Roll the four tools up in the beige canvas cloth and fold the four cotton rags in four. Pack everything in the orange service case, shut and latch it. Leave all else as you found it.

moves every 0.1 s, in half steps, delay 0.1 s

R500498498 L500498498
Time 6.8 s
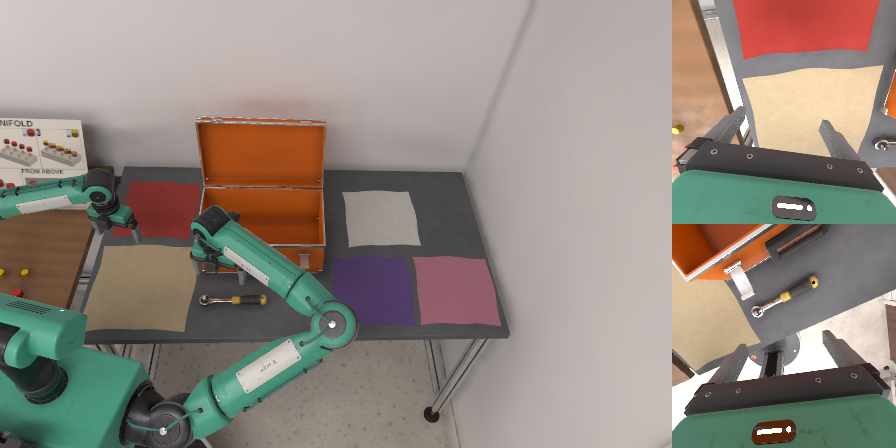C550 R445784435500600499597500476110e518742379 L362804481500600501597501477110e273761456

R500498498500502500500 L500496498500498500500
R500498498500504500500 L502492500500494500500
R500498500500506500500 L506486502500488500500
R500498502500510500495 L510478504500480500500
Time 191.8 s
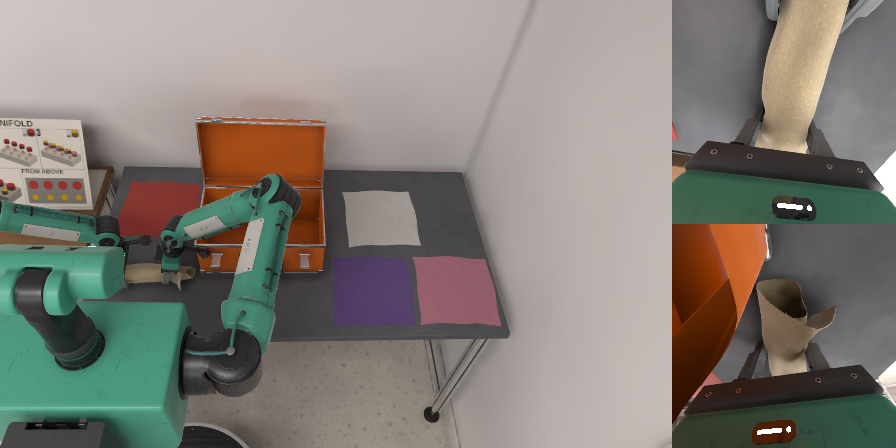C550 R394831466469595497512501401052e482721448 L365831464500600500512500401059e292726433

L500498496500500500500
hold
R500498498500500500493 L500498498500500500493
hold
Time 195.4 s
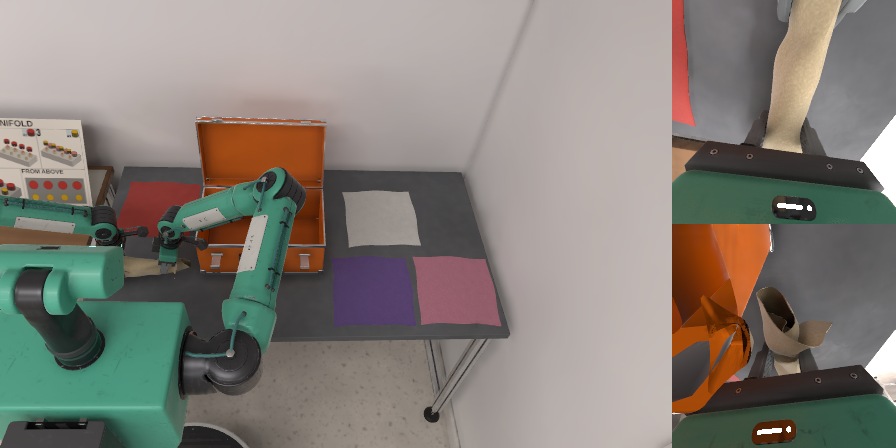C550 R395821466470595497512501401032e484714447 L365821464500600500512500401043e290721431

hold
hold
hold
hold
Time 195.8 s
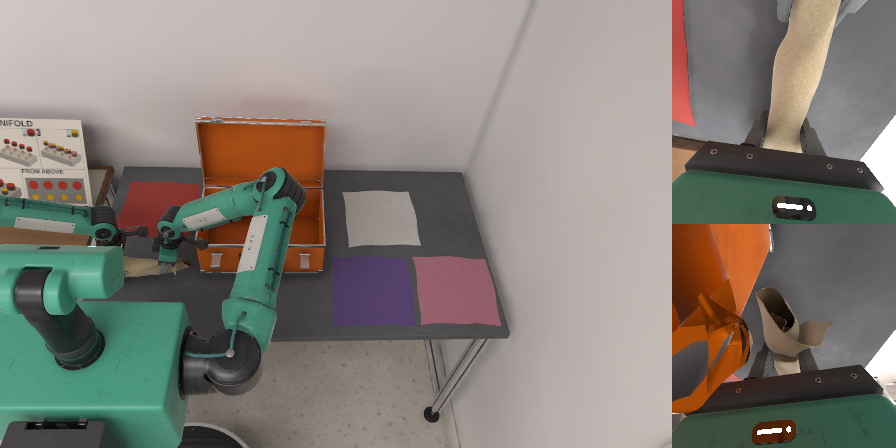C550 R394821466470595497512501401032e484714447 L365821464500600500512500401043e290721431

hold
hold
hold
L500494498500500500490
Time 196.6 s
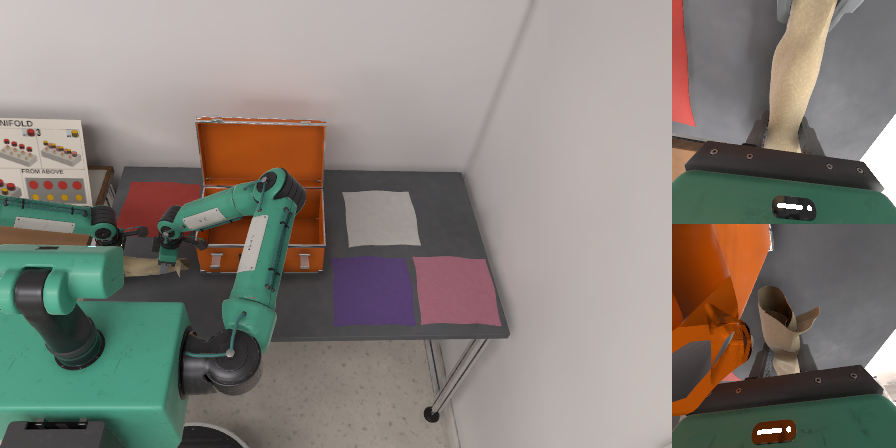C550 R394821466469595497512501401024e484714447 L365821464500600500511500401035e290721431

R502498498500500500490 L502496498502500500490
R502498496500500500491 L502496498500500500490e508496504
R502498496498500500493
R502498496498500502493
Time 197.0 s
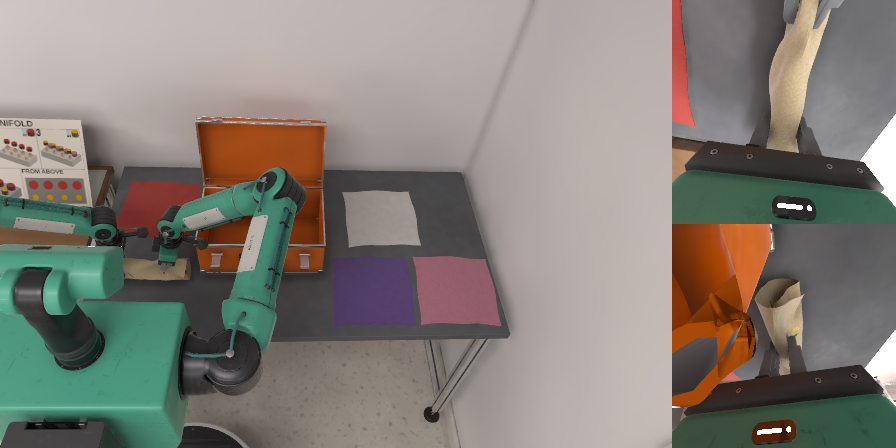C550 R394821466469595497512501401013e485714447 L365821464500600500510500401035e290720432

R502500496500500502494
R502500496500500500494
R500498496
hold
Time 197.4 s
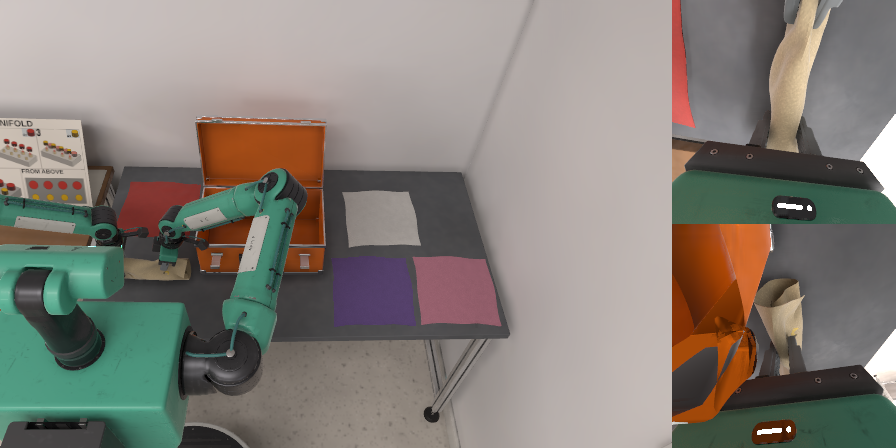C550 R395821466469595497512501401012e485715447 L365821464500600500510500401035e290720432

hold
hold
R502496496 L500492500
R500492496 L500488500
R500486496 L500484500
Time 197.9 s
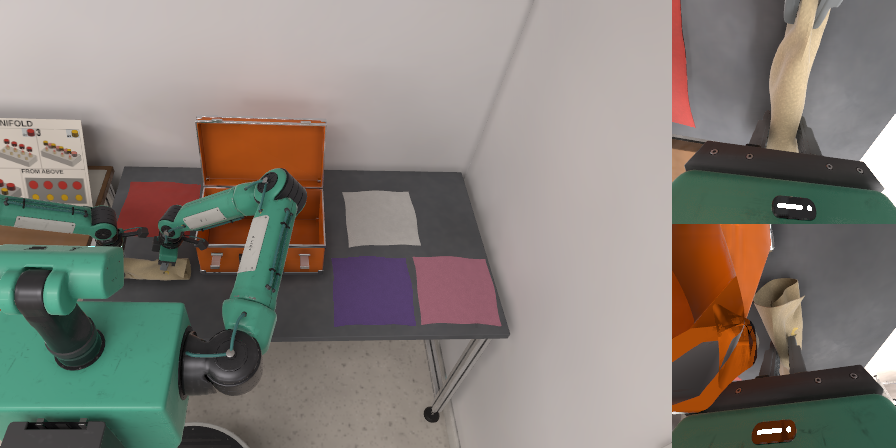C550 R394821466469595497512501401012e485715447 L365821464500600500510500401035e290720432

R500482496 L500478500
R500476494 L500472500
R500472494 L500468500
R500472496 L500466500
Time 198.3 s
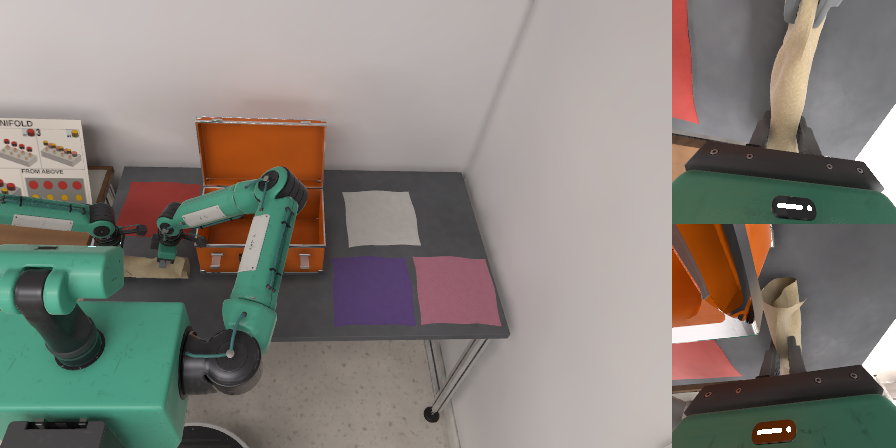C550 R394817466469595497512501401012e486713447 L364818464500600500510500401035e289718431

R500472496500500500495 L500466500
R500476496500500500495 L500470500
R500480496500500500495 L500474500
R500486496 L500480500
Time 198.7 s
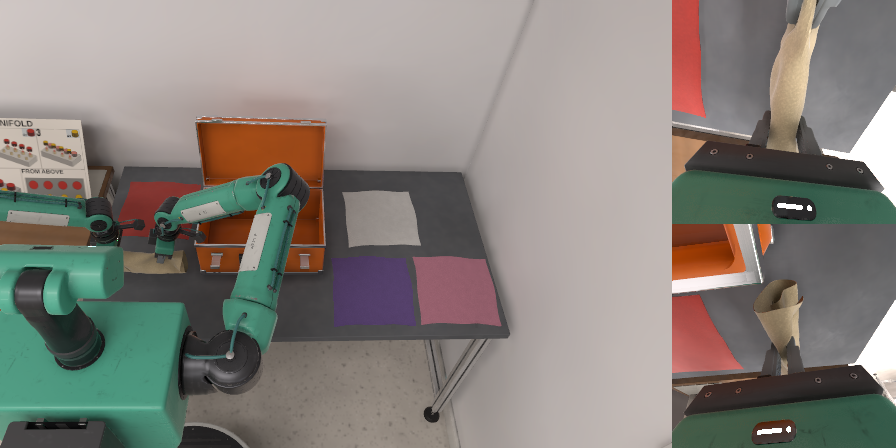C550 R394812466469595497512501401009e487709446 L364812463499600500510500401035e288716429

R502490496 L500486500
hold
hold
hold
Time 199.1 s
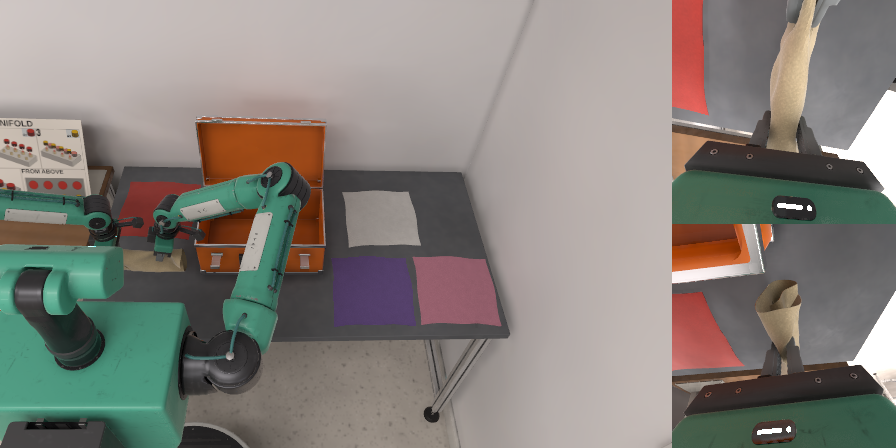C550 R393810466469595497512501401008e487708446 L364810463500600499510500401035e287715429

hold
hold
R500494496e498498500 L502488500
R500488496e496496500 L502482502
R502480498e502494498 L500474504
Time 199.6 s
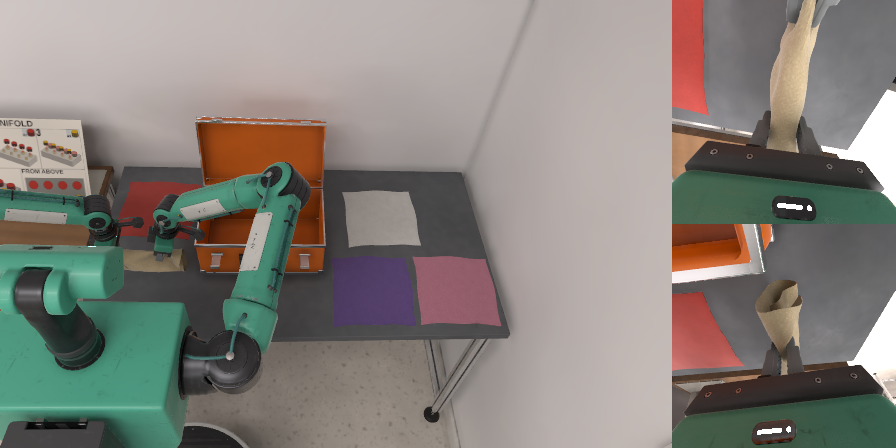C550 R393809466469595497512501401008e487708446 L364810463499600499510500401035e287715429

R502472500 L500466504
R502462502 L502458506e502478496
R502454502 L502450508
R500446502 L502440508
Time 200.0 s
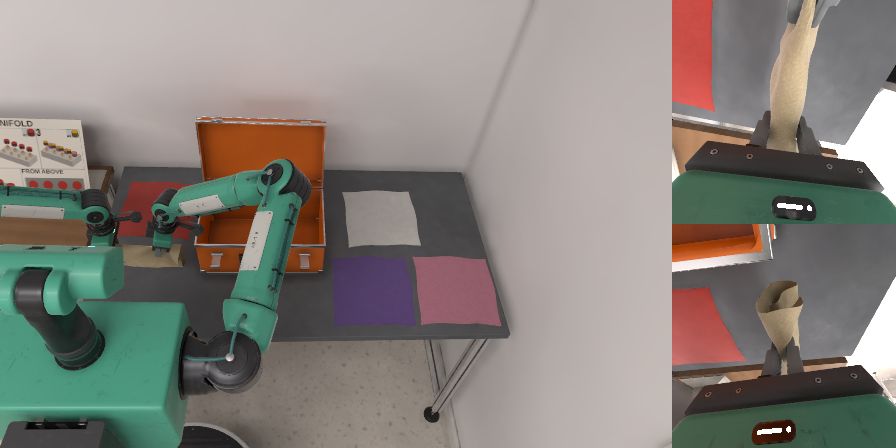C550 R393804467469595498511501401008e488704445 L363804464500600499510499401035e287711428

R500442502 L500436508
R500440504 L500434510
R502438504 L500434510e502472492
R502440506 L502436510e502470492
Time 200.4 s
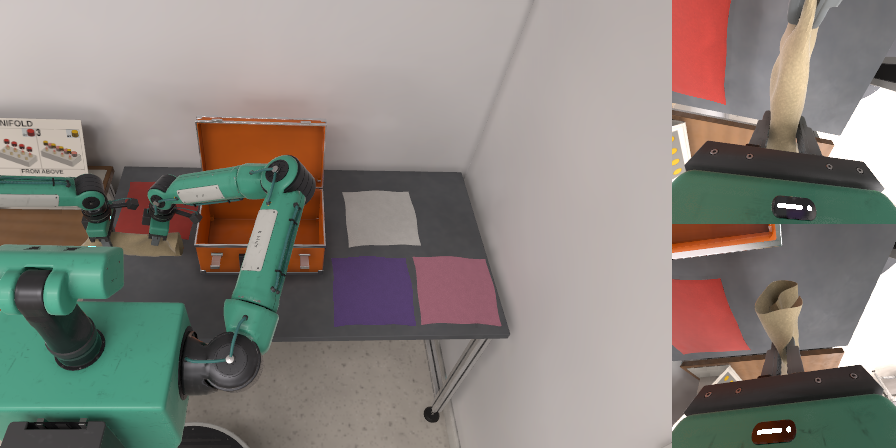C550 R393792469469595498511501401008e490699443 L363792466499600499510500400035e286706425

R504442506 L504436512
R510448508 L510442514
R520454512 L518448516
R532464517 L530460521
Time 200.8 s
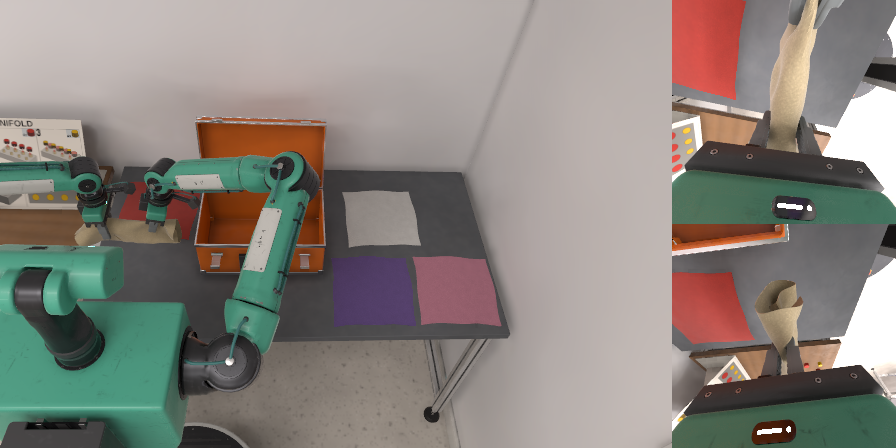C550 R394780471469595498511501401008e492695440 L364780469499600499510499400035e286700424

R542472517 L541468523
R556480519e534500489 L555476525e551490529
R566488520 L565482526502498500500e561492533
R576494516498502500500 L576488522e567496536
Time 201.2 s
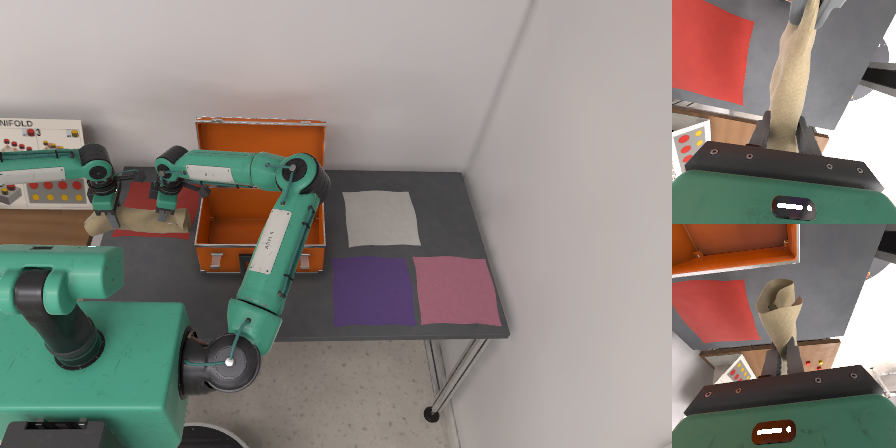C550 R402774476469595498512501401008e499693438 L372774473499600499510499400035e294698428

R582496514 L582492518502498498500e571502536
R586496510500502498500 L584492516502500498500e573504534
R586498508500502498500 L584494514e575508532
R586498506500502500500 L584494512502500498500e577506528
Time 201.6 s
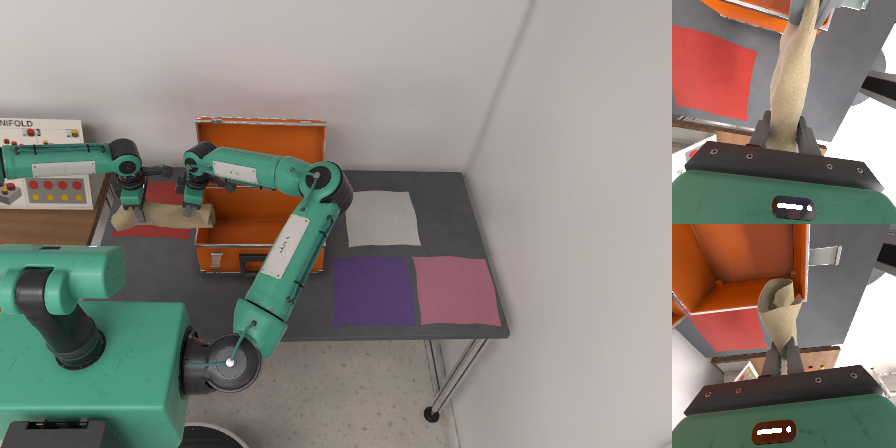C550 R419773480469595498510501401008e512695433 L389773478499600499508499400035e309697436

R588500506 L586494512502500498500e579506524
R588500506498504498500 L588494514502500498500e582512522
R588498508 L586494514e584514520
R586498508500502500500 L584494512502500498500e584514516
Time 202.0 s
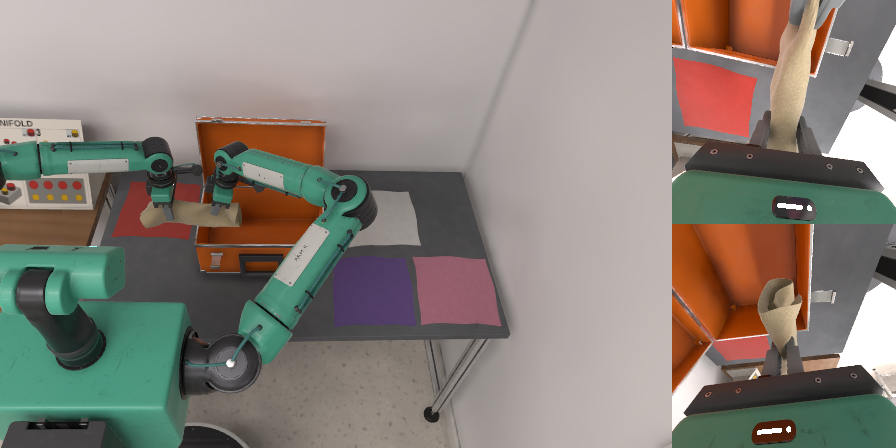C550 R438773482469595498508501400008e525697426 L408773481499600499506500400035e326699441

R584500506500502500500 L582494512502500498500e584516512
R586500506 L584496512502500498500e586520508
R586498506500502498500 L582494512502500498500e586520504
R584500506500504498500 L580494512502500498500e590522502
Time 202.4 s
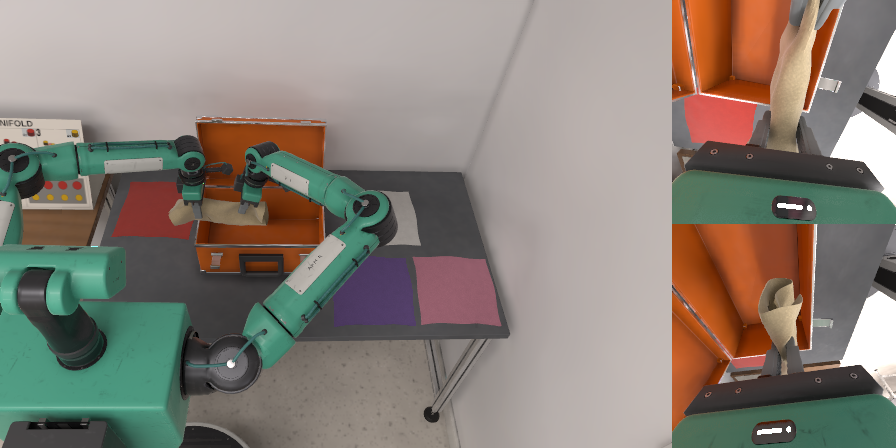C550 R457773485468595499506501400008e536701418 L427773484499600500504500400035e345702443

R580500506 L578496512502500498500e588522496
R572506506498502500500 L570504510502500498500e580528494
R562512503 L558510507e574530494
R548522501 L546516505e560532493
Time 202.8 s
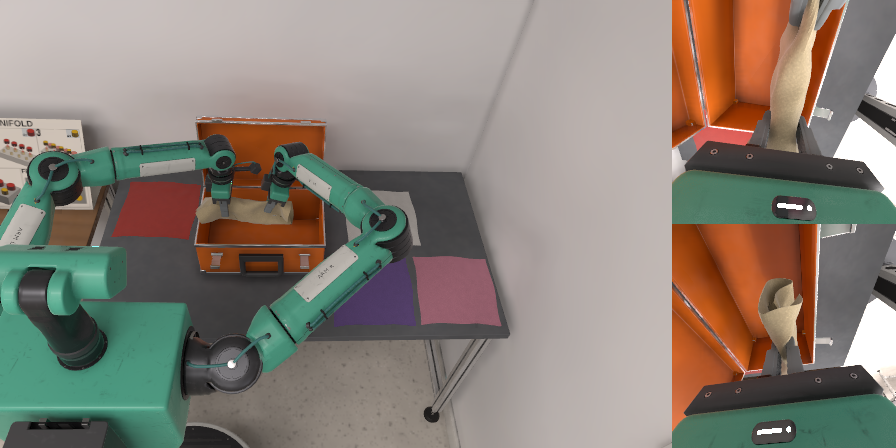C550 R474774487468595500504501400008e543704411 L445774486499600500502500400035e363706443

R536528501500502498500 L534522505e548532493
R526532499 L522528503e536530495
R516534496 L512532500e526530499
R508532496 L504526498e516524500
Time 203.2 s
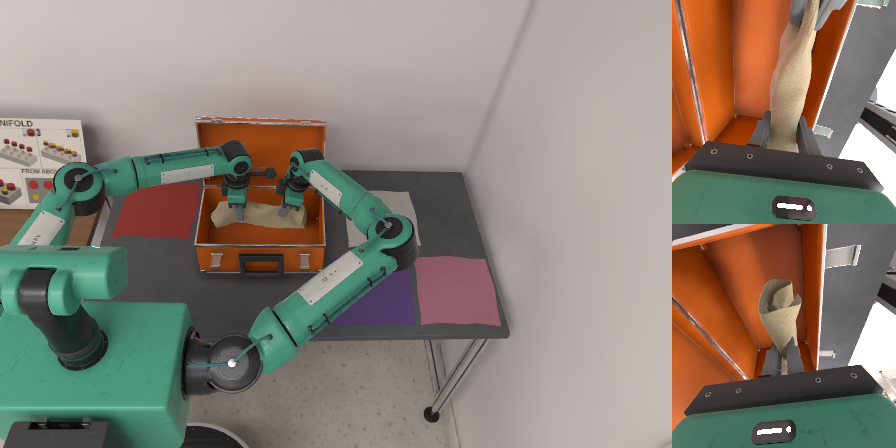C550 R483780488469595500503501400008e546707409 L454780488499600500502500400035e373712441

R504526496 L500520498e510520500
R502516496 L500512498e510514498
R500510496 L498506498
hold
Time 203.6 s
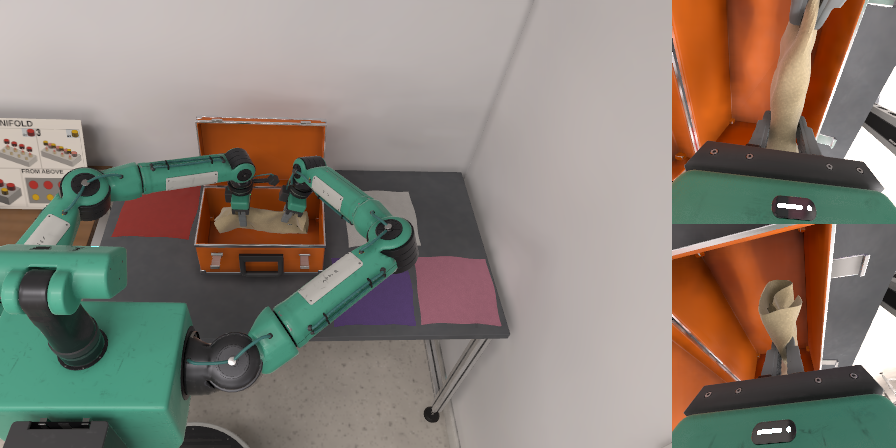C550 R484785488469595500503501400008e546709409 L455786488499600500502500400035e375716441

hold
hold
R500504494498500500500 L496498498500498498500
R500510494 L496506498498498498500
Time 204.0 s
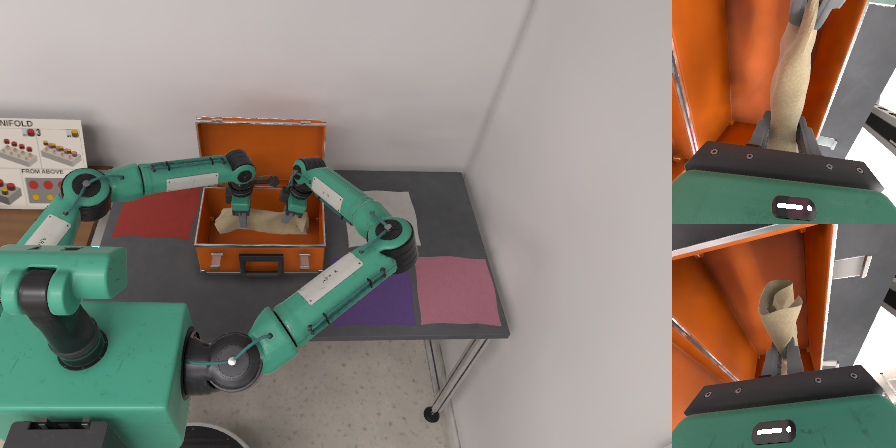C550 R484786488469595500503501400008e546710409 L455787488499600500502500400035e375716441

R498522494496500500500 L496518496496498500500
R496532494494500500500 L496528496496498500500
R496540494492500500500 L494536496494498498500
R496546492490500498500 L494540494492498498500
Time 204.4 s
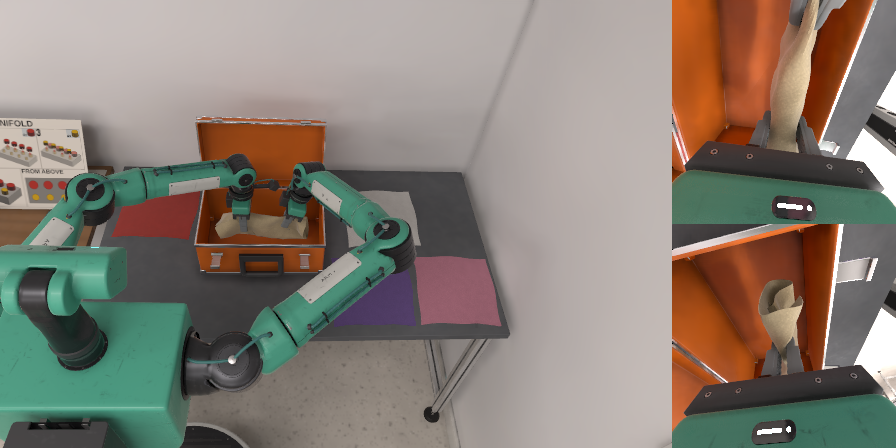C550 R484792488468595497503498400008e546712411 L455793487499600496502496400035e376720441

R496548492490500498500 L494542494492498500500e518540496
R498548492492500500500e488512516 L494544494494498500500e518536494
R498548492492500500500e483522524 L494544492494498500500e516538496
R496544492492498500500e483526524 L494540492494498500500e518542496
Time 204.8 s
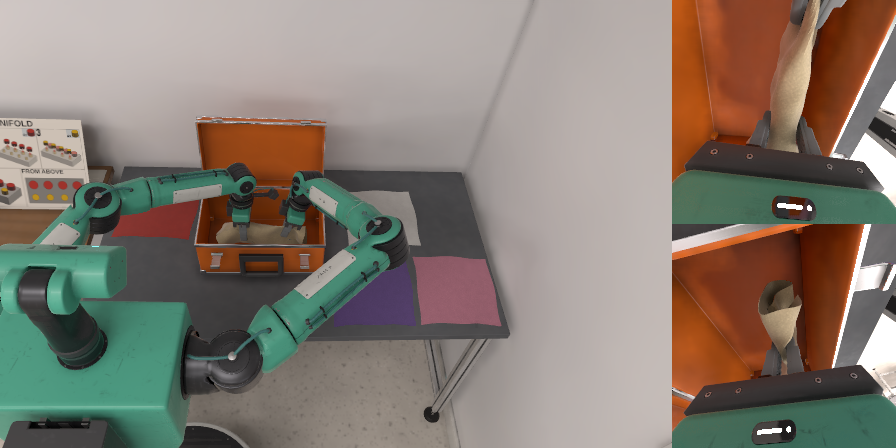C550 R484803487469594491503491400008e543715415 L454803487499600490502490400035e378727441

R496542494494500500500 L496536494494498500500e518536490
R498538494496500498500 L496536494e520536492
R500534494 L496530494e514528494
R498530494 L496526494500498498500e510524494
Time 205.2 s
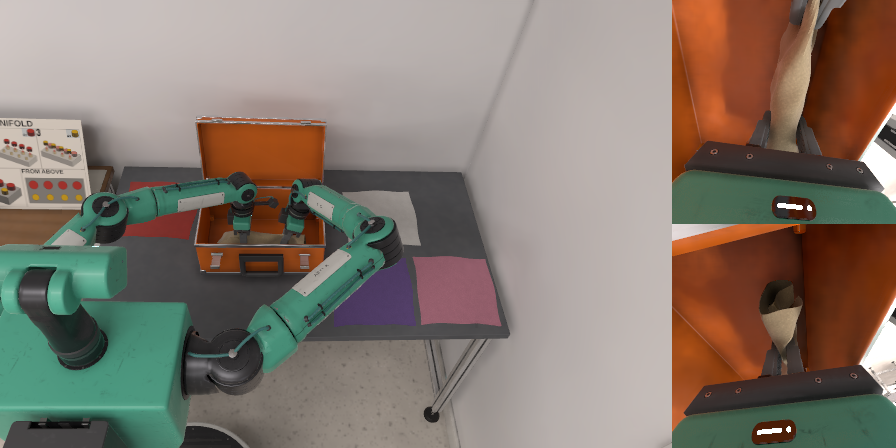C550 R484812486469594487503487401008e541719418 L454813486499599486502486401035e380735441

R498528494500500500500 L496524494e512524494
R498524494 L496522494e512522494
R500522490 L498518492e512520496
R500518492 L498514492e510516496
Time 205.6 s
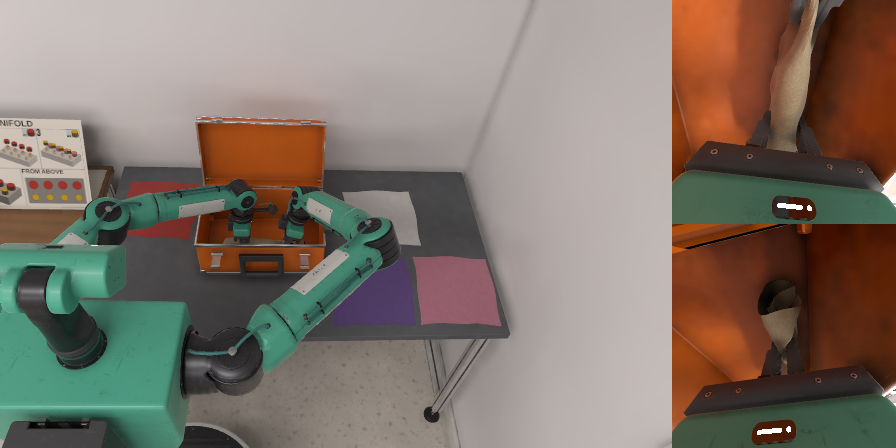C550 R483819485469594487503487401008e540722420 L454819485500599486502486401035e380739440

R498514492 L498512492e512514496
R498512492 L496512492
R498510492 L498508492
R498506494 L498504496
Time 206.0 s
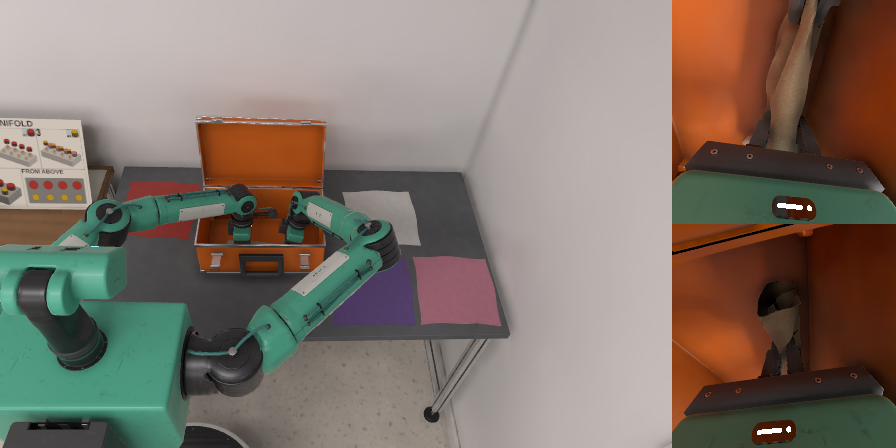C550 R484822484469594487503487401008e540724420 L454822484500599486502486401035e380740440

hold
L498502498
hold
hold
R496500496498500500510 L498504498500498502510
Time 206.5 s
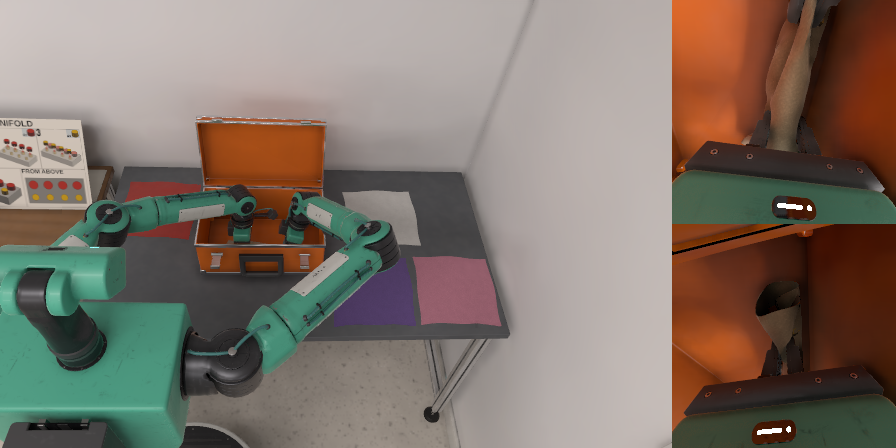C550 R484822484469594487503487401008e540724420 L454822483500599486502486401035e380741440

L498504498500498502507
R498498498 L498500496500500500500
L496492496
hold
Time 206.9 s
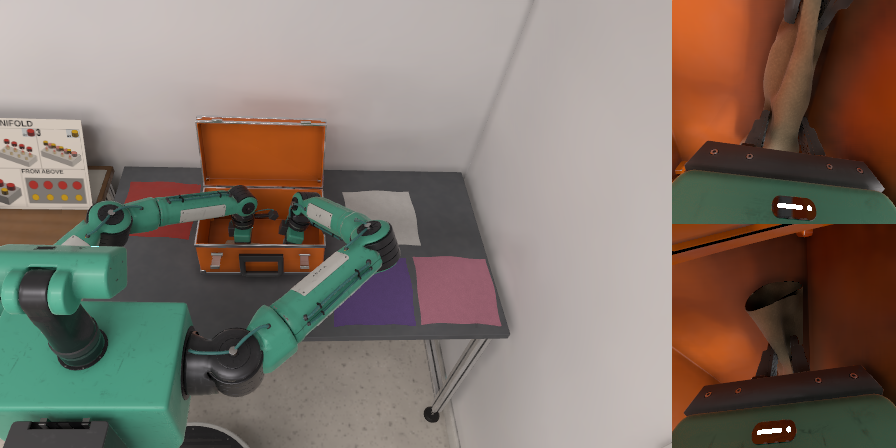C550 R484823484469594486503486401018e540725420 L454823484500599486502486401042e380741440

hold
L498498498
hold
hold
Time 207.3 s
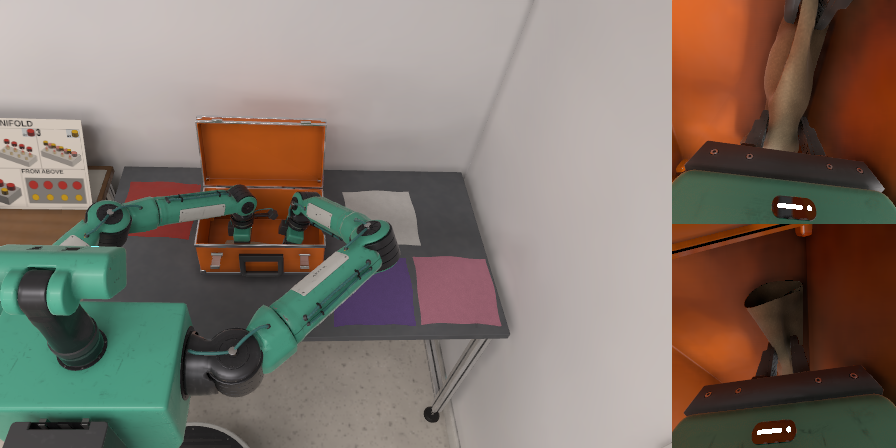C550 R484823484469594486503486401018e540725420 L454823484500599486503486401042e380741440

hold
hold
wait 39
R498498498500500500513 L498500496500500500510
hold
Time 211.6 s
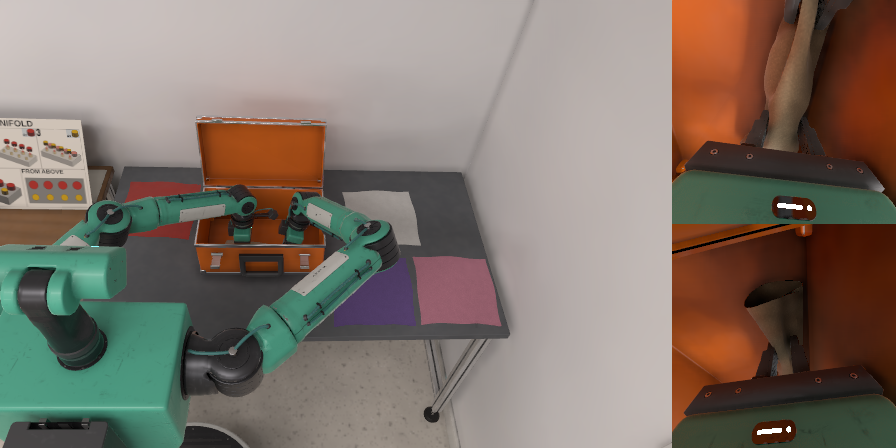C550 R484823484469594486503486401018e540725420 L454823484500599486502486401042e380741440

hold
hold
R498496496502500500515 L496498498500500500510
hold
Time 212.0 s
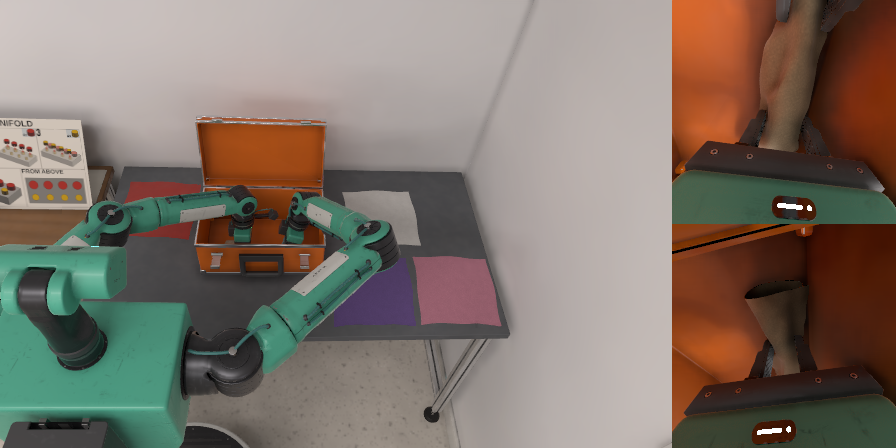C550 R484823484469594486503486401031e540725420 L454823484500599486502486401052e380741440

hold
R498498498
R498498498500500500511 L498496496500500500506
hold
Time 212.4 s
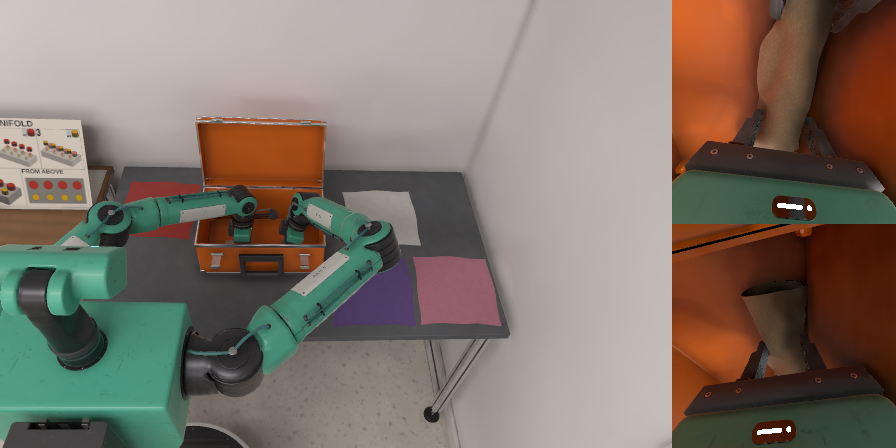C550 R484823484469594487503487401046e540724420 L454823484500599486502486401062e381741440

hold
L496498498
R498496498 L496496498
R498494500 L496494498
R500488500 L498488498
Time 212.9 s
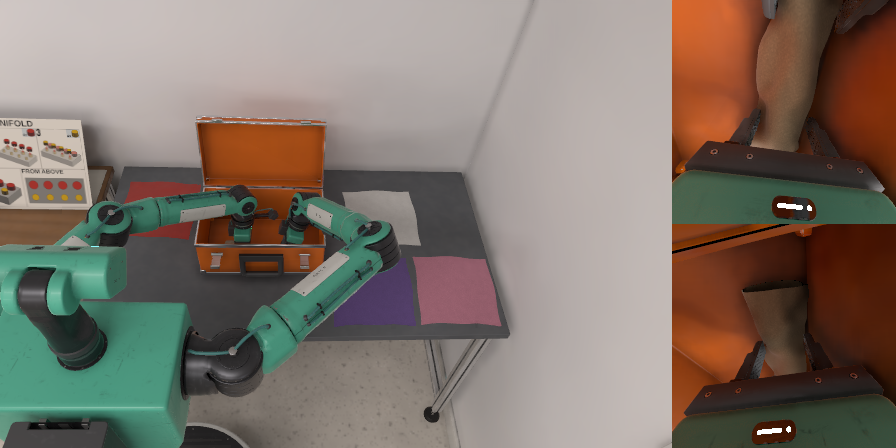C550 R484823484469594487503487401057e540725420 L454823484499599486502486401068e381741440

R500482498 L498482498
R500476498 L498476498
R502472500 L498472500
R502468502 L498470502
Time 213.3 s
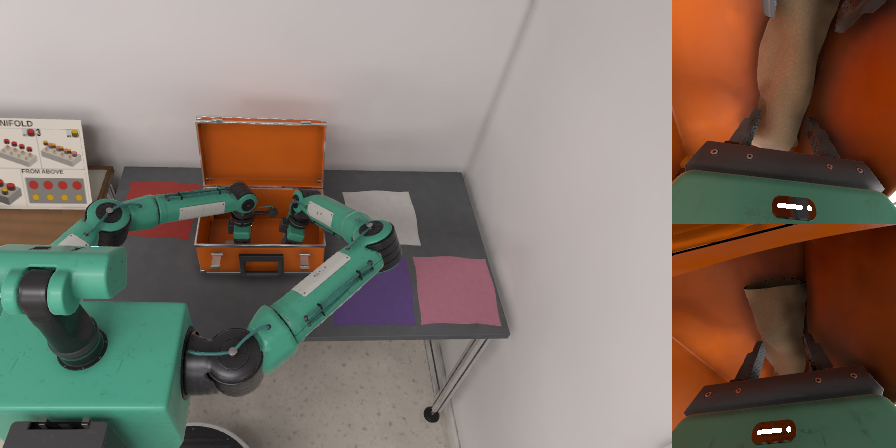C550 R484819484469594487503487401057e541723419 L454819484499599486503486401068e380739440

R502466502 L498468502
R500464502500500498500 L496464502502500500500
R498456502504500498500 L496456502504500500500e496470500
R496446506506500498500 L496448504506500498497e496464504
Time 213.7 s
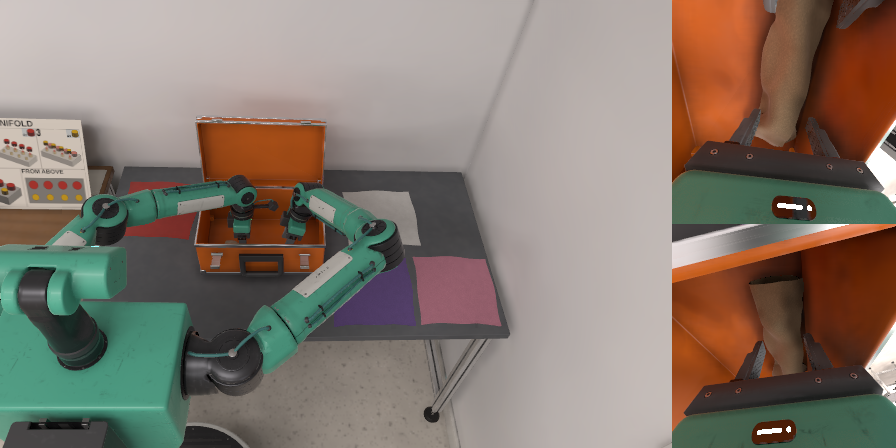C550 R485813485469594487503487401057e541720418 L454813485499599486503486401068e379736441

R496440508508502498500e500492500 L496440508508500498500e494462502
R496434510510502498497e502472492 L496434508510502500495
R498430510510500496500 L496428510512502500500
R496432510510500496500 L496432508510502500500
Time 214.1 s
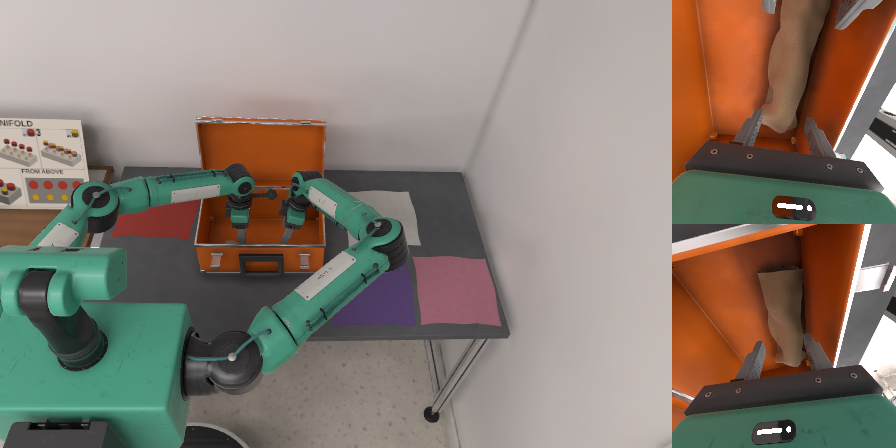C550 R484800488470595493502493400054e543715414 L454800487500600492502492400062e376725442

R494442508510502498500 L494444506508500500500
R496456508 L496458504506500500500
R498472504504500498500 L498472504504500500500
R498484502 L498484502
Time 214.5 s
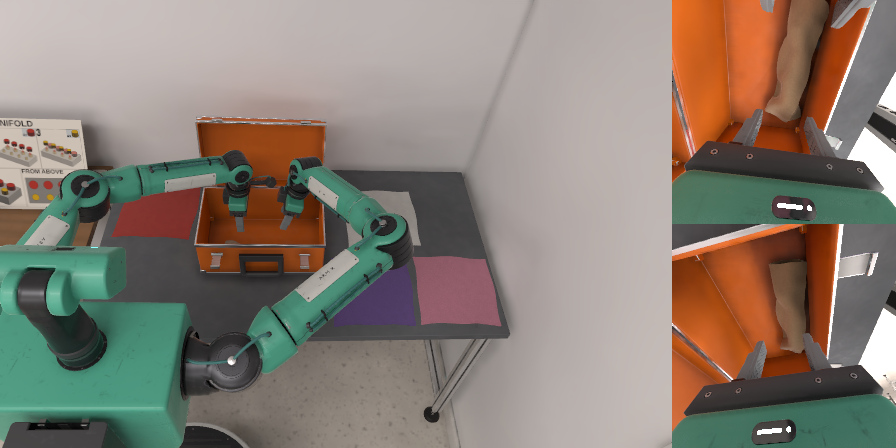C550 R484788490472596499501499400054e544709412 L453788489499600499501499400062e374717442

hold
hold
L498498496
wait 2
R496498496
R494496496 L494498496
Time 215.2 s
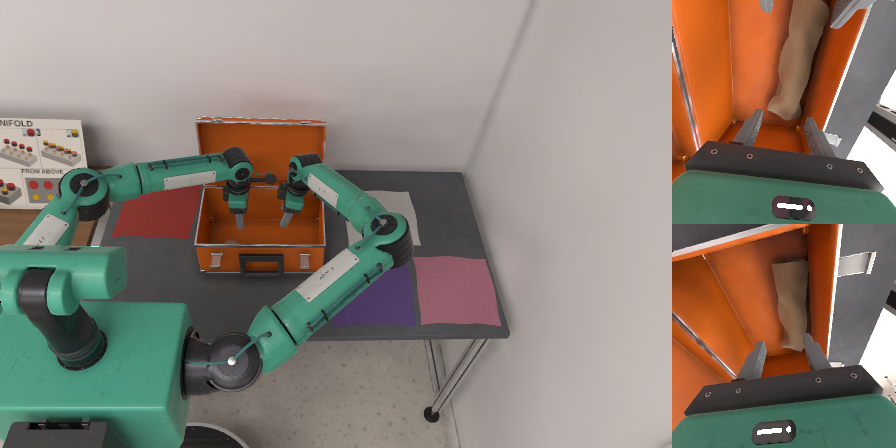C550 R484786490472596500501500400054e544709412 L453786489499600500501500400062e374716442

hold
hold
R496498498
hold
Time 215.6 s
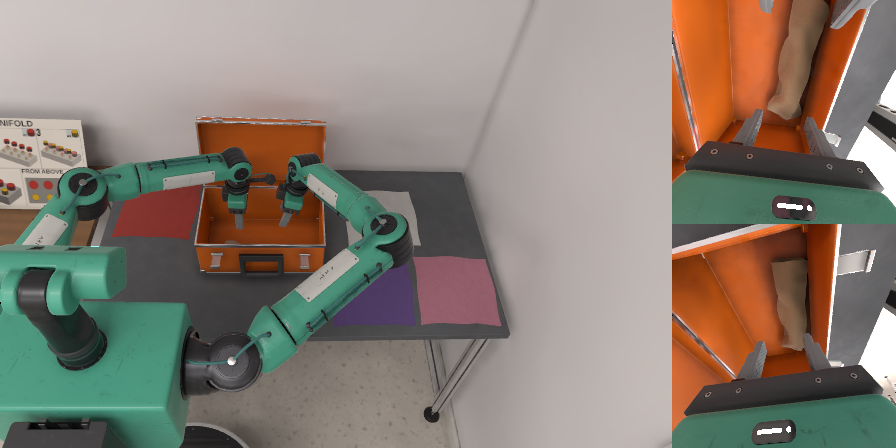C550 R483786490472596500501500400054e544709412 L453786489499600500501500400062e373716442

L496498498502500500497
R492498498 L488498498
R482498500 L476498499
R464498503500500496500 L454498505
R448498509500500494497e463484535 L434498508498500498497e448494513
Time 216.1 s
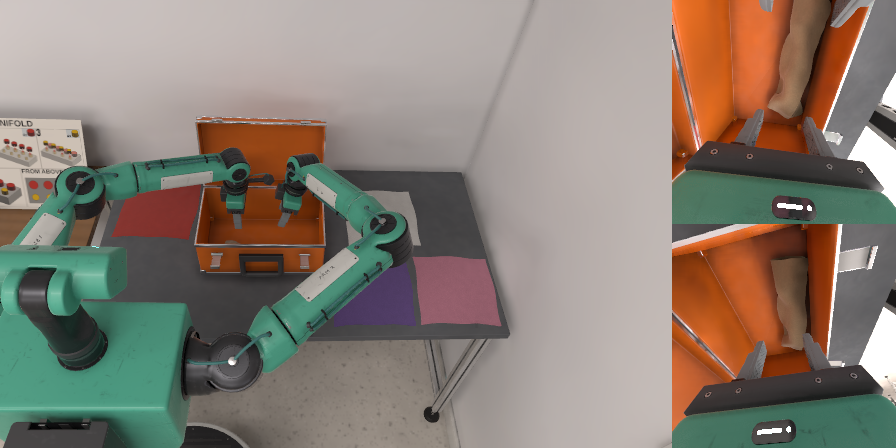C550 R482786490472596500501500400054e543708413 L451786489499600501501501400059e371715443

R428498512500500492500 L410498512e428484512
R416496514500500492496 L394498514500500500497
R408498514500500492500 L390498513
R406498514502500490500 L392498514
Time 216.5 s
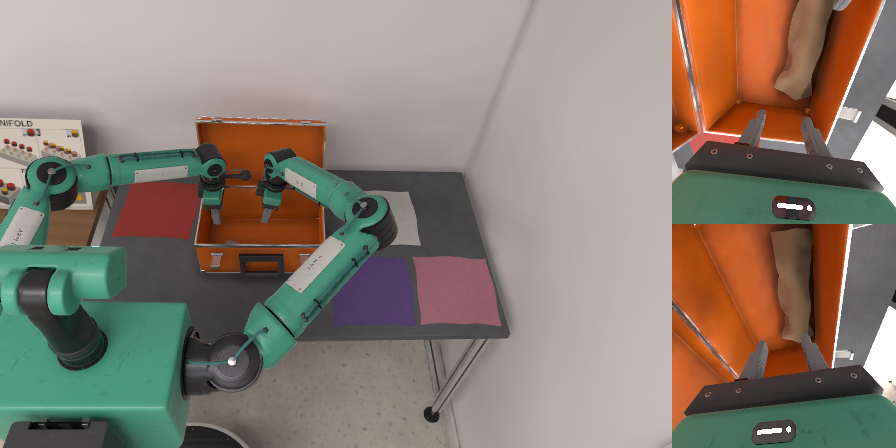C550 R467786493478597500502500400049e533704422 L433786492500600500501500400053e354712445

R408498514502500490500 L394498514e418494498
R408498516500500492497e415488552 L392498514500500500496e420492492
R406498514500500492500 L392498514e422498492
R406498516502500490500 L390500515e422502488
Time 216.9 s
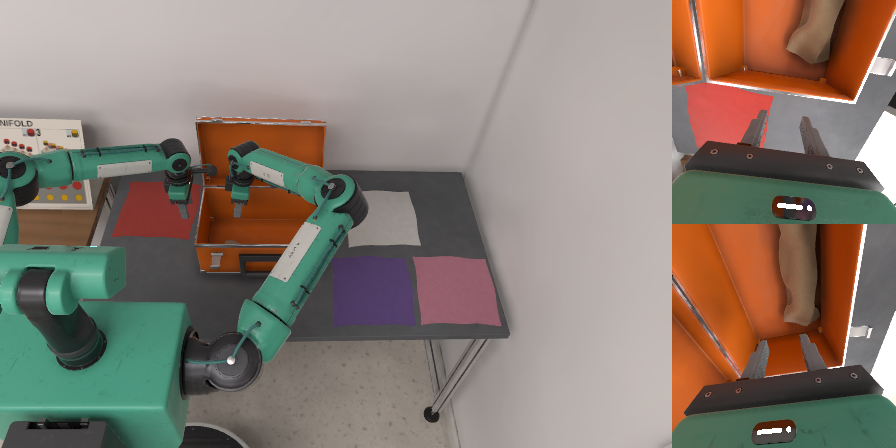C550 R447786497485599500501500400046e517701433 L409786496500600500501500400049e333709445

R404498516500500490500 L390498515e426504486
R406498516500500490497 L392498514500500500496e430504484
R406500514500500492500 L394500514e434508482
R408502514502500492500 L394498514e438508481
